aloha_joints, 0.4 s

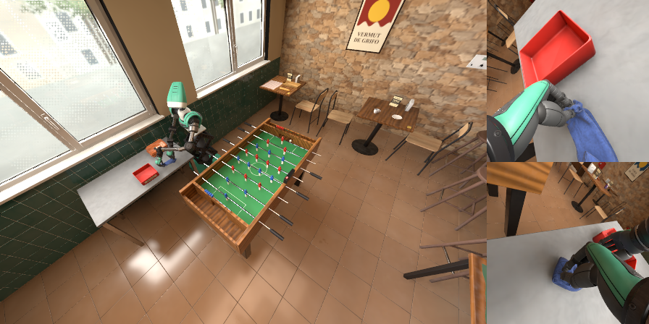R joints 37 0 -61 93 12 -73 24, 418 177 36, 2 0 -100, 75 67 2, 0, tips 16 40 125, 19 53 126, 6 45 63, -10 42 56, -22 42 51. L joints 52 34 -54 87 37 -78 49, 566 168 31, -22 -3 -98, -97 -14 22, 0, tips 16 -40 125, 22 -55 127, 3 -49 126, -13 -47 122, -27 -49 110. Torso joints 259. Base. Camera 635 1816 1436, -41 -53 -74, -74 67 -6
[0.916, 0.598, -0.940, 1.518, 0.639, -1.368, 0.857, 0.00, 0.016, -0.040, 0.125, 0.022, -0.055, 0.127, 0.003, -0.049, 0.126, -0.013, -0.047, 0.122, -0.027, -0.049, 0.110, 0.654, -0.007, -1.066, 1.622, 0.215, -1.272, 0.424, 0.00, 0.016, 0.040, 0.125, 0.019, 0.053, 0.126, 0.006, 0.045, 0.063, -0.010, 0.042, 0.056, -0.022, 0.042, 0.051, 0.259, 0.000, 0.000, 0.000]

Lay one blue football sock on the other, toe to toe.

[0.916, 0.597, -0.940, 1.517, 0.639, -1.368, 0.856, 0.00, 0.021, -0.081, 0.099, 0.018, -0.026, 0.113, 0.006, -0.036, 0.118, -0.013, -0.048, 0.122, -0.028, -0.050, 0.109, 0.658, 0.005, -1.049, 1.647, 0.231, -1.277, 0.417, 0.00, 0.017, 0.057, 0.119, 0.019, 0.037, 0.119, 0.006, 0.045, 0.063, -0.010, 0.043, 0.056, -0.021, 0.041, 0.051, 0.259, 0.000, 0.000, 0.000]
